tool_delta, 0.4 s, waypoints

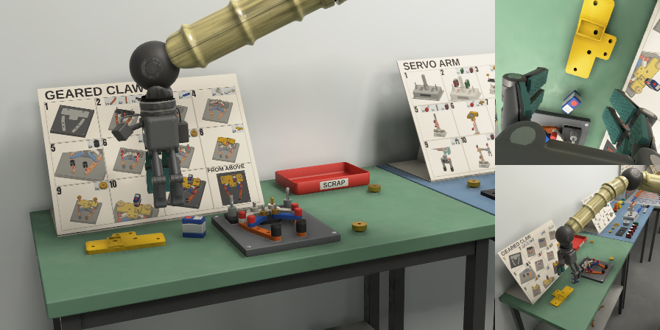R -163 341 1183, 1 100 -1, -25 1 97, 92. Base. Camera 1188, -1 24 97, 100 4 0

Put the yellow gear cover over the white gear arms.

R576508541499501501500 B500500500
